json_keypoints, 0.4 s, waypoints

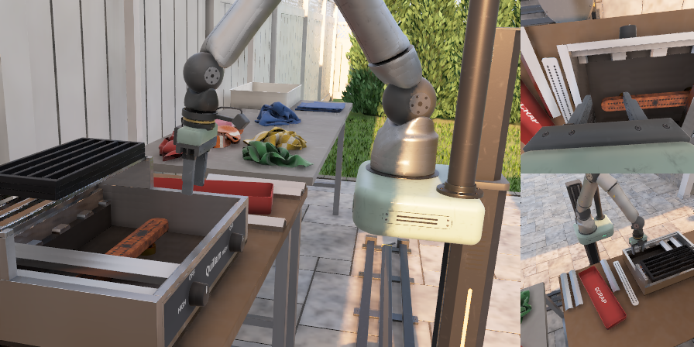R 457 255 136, 9 0 -100, 1 100 0, 58. Camera 111 1259 441, 20 -95 -26, -98 -21 3
{"arm": {"points": [446.3, 255.6, 255.1, 456.6, 216.4, 135.7, 457.7, 294.0, 135.5]}}

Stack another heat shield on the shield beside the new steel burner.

{"arm": {"points": [448.0, 403.3, 271.2, 458.4, 364.2, 151.7, 459.5, 441.8, 151.7]}}
